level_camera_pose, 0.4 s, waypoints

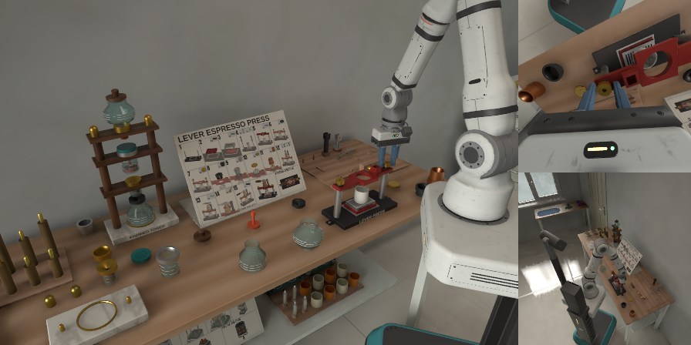R 408 572 1116, 0 100 0, -97 0 -24, 32. Base. Camera 717, -1 47 88, 100 2 0
R602643529500600500403500476032 B500500500

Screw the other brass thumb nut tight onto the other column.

R602643529500600500403500476024
